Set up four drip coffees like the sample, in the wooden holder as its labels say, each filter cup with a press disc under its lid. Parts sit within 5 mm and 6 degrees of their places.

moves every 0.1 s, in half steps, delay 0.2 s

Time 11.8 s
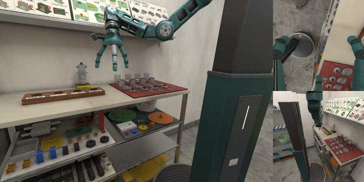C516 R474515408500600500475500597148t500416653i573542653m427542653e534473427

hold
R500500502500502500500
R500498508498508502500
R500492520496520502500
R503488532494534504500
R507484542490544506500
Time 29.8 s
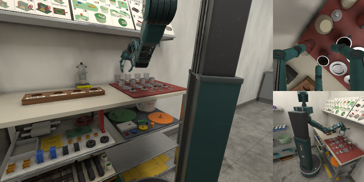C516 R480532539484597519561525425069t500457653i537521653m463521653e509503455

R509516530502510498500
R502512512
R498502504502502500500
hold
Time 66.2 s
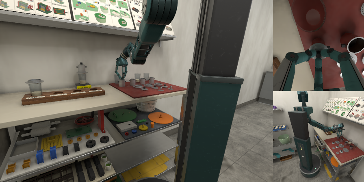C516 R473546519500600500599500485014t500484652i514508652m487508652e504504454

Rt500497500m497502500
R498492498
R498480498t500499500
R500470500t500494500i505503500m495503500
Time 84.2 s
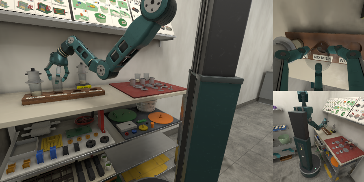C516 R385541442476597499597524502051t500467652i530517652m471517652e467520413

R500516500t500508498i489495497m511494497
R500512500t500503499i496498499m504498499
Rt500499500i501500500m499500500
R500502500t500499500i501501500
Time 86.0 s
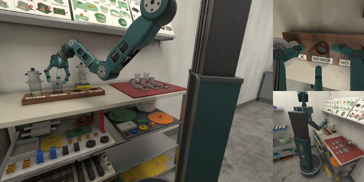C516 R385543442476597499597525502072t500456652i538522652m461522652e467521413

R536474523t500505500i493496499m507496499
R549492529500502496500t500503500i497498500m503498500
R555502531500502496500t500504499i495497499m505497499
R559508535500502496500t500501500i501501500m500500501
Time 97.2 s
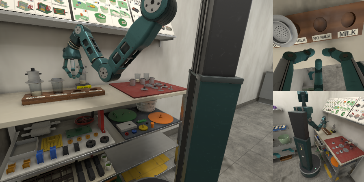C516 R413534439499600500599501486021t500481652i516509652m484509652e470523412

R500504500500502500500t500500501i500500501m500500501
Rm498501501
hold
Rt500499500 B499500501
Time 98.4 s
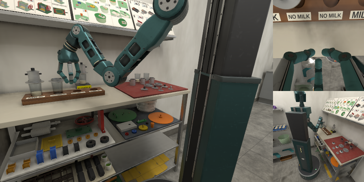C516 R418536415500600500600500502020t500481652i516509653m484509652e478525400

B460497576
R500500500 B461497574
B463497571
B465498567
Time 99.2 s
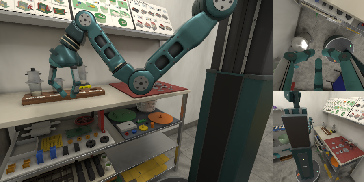C516 R445536361500600500590500543020t500481652i516509653m484509652e506525371

R496502502 B493499514
R496502504 B498499503
B501499493
B503499485
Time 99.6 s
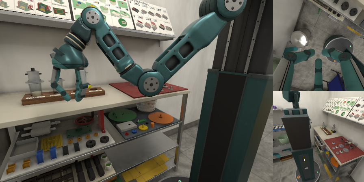C516 R451536354500600500587500549020t500481652i516509653m484509652e513525367

B504499479
R500500502500502500500 B504499472
B505499465
B507499458
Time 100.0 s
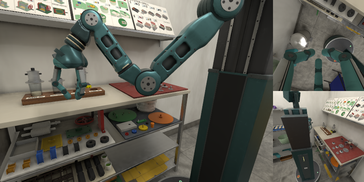C516 R448536361500600500590500545020t500481652i516509653m484509652e511525370

B508499452
B509499446
B510499441
R500500502 B510499436
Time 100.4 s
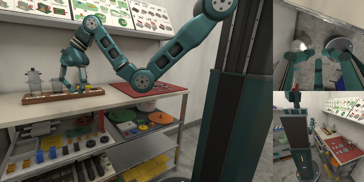C516 R444536379500600500595500531020t500481652i516509653m484509652e508525379

B511499432
B511499427
B512499424
B512498421
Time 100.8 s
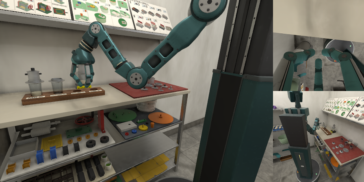C516 R442536406500600500599500512020t500481652i516509653m484509652e505525393

B513498419
R500500502 B513498418
B513498418
B513498418
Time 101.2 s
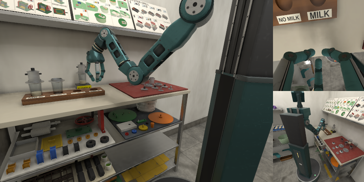C516 R447536439500600500599500487020t500481652i516509653m484509652e504525411

B513498418
B512498419
B512498421
B512498424
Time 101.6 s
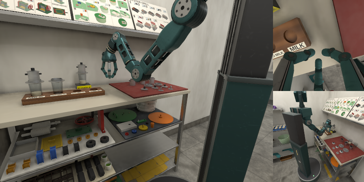C516 R460536471500600500593500463020t500481652i516509653m484509652e509525429

B511498427
B510498431
R500498498 B509498435
B509498440
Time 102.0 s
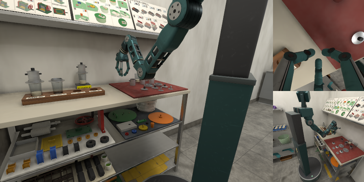C516 R479536496500600500582500442020t500481652i516509653m484509652e517525444

B508498444
B507498451
B506498457
B505498463
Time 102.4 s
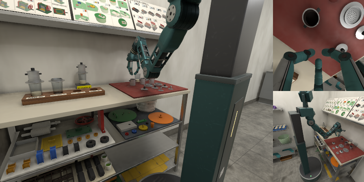C516 R497536512500600500570500429020t500481652i516509653m484509652e526525455

B504498470
R498500498 B503498477
B502498483
B501498490
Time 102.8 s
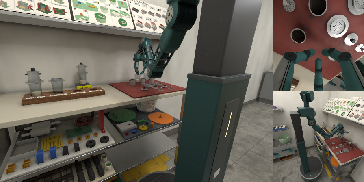C516 R509536520500600500563500422020t500481652i516509653m484509652e532525460

hold
hold
R502500498 B500500500
R512504492500502500500
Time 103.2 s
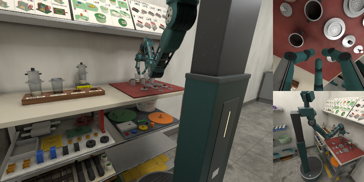C516 R511536521500600500561500421020t500481652i516509653m484509652e533525461

R524508484500506500500
R545516469500510500500
R565524455500512500500
R577528447500516500500
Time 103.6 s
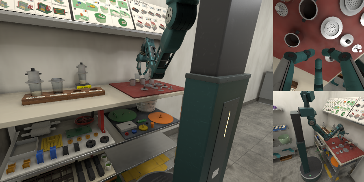C516 R514537518500600500559500419020t500481652i516509653m484509652e534527460

R581528443500518500500
R583530443498516500500
R581530443498516500500
R577528447498516498500
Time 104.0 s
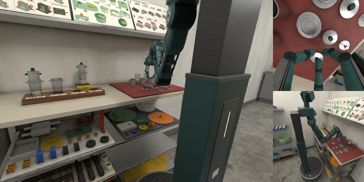C516 R531543507500600501548501413020t500481652i516509653m484509652e543535449

R571526451498514498500
R553520463500512498500
R532512477500508498500
R514506490
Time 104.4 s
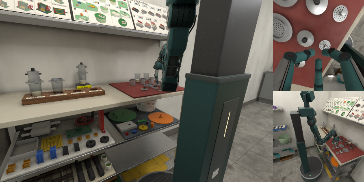C516 R548549495500600500538500408020t500481652i516509653m484509652e550541437

hold
hold
hold
hold
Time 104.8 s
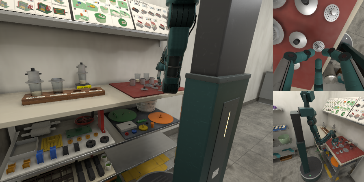C516 R550550493500600500536500407020t500481652i516509653m484509652e551542433

R502514500
R502526500
R502530500
R500528500
R500520500
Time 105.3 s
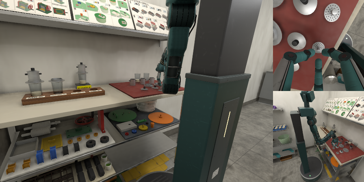C516 R551554493500600500536500407020t500481652i516509653m484509652e550543430

R500510500t500502500i497498500m502499500
R500504500t500505500i495497499m504498500
R500504500
Rt500505500i495497500m504498500
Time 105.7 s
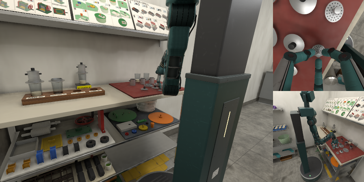C516 R551558493501600500536500407020t500482652i515509653m484509652e550544428

Rt500505500i496498500m504498500
Rt500501500i499500500m501500500
Rt500504498i495497497m505497497
Rt500508495i490494493m511494493
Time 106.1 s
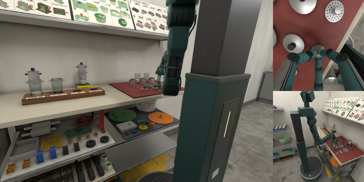C516 R551558493501600500536500407010t500487653i511506653m488507653e550544428

Rt500511494i486492491m514492491
hold
R498500500t500509495m512493493
hold
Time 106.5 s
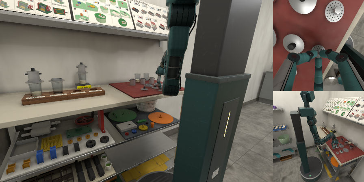C516 R551558493501600500536500407007t500488652i510506652m489506652e550544428

hold
hold
R500486500
R496468502
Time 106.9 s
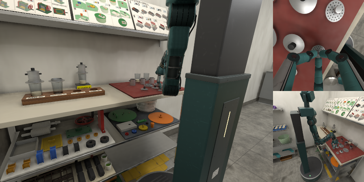C516 R551558493501600500536500407007t500488652i510506652m489506652e550544428

R484452510500496502500
R470446521500492500500
R459456531500488500500
R453474535498488500500
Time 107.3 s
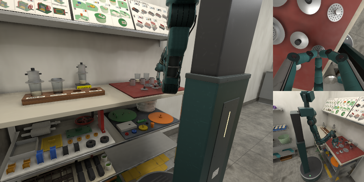C516 R548551495500600501538501408007t500488652i510506652m489506652e550542433

R453484533498488500500
R453488533500486500500
R439486545502482502500
R423484557500478502500
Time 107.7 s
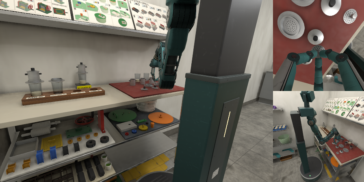C516 R537545503501600500548499412007t500488652i510506652m489506652e546537445

R413482564500476500500
R411480564502476500500
R411480564502476502500
R411480564502476502500
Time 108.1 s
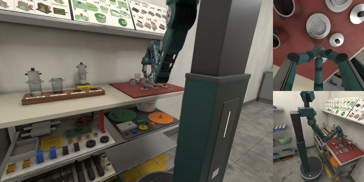C516 R522541514501600499561499420007t500488652i510506652m489506652e540532454

R415482562502476502500
R421484557502478502500
R441488543502484502500
R462492527502490500500
